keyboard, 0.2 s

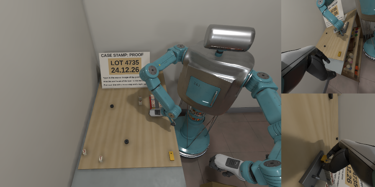R 84 884 666, -2 74 67, -100 0 -3, 10, tips 15 29 124, 16 62 125, 6 45 63. L 308 664 203, 3 100 1, 80 -2 -60, 21, tips 15 -22 125, 15 -72 126, 7 -43 74. Base. Camera 925, -1 72 70, 100 1 0

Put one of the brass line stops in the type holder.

R> f1 q1 x10 L> x1
